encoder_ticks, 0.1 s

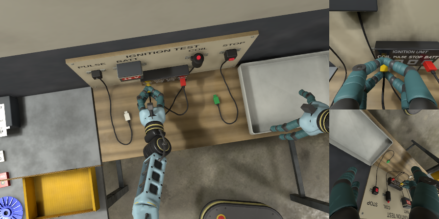R joints 95 2 -91 59 94 -71 -87, 576 82 324, 20 28 -94, -81 58 0, 112, tips 19 -66 131, 19 66 131, -19 66 131, -19 -66 131. L joints 55 57 -92 61 -30 -19 -142, 648 500 119, 87 20 -44, 22 -97 0, 0, tips 19 4 128, 19 -4 131, -19 -9 131, -19 8 130. Torso joints 861. Base. Camera 433 424 1317, 13 2 -99, 7 -100 -1
3124,2076,1012,2724,3113,1235,1054,112,19,-66,131,19,66,131,-19,66,131,-19,-66,131,2674,2697,1001,2747,1705,1836,428,0,19,4,128,19,-4,131,-19,-9,131,-19,8,130,861,0,0,2048

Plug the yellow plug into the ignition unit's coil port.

3120,2064,1013,2700,3115,1234,1041,112,19,-66,131,19,66,131,-19,66,131,-19,-66,131,2669,2659,1019,2682,1675,1860,450,0,19,-31,96,19,43,68,-19,41,69,-19,-41,69,861,0,0,2048
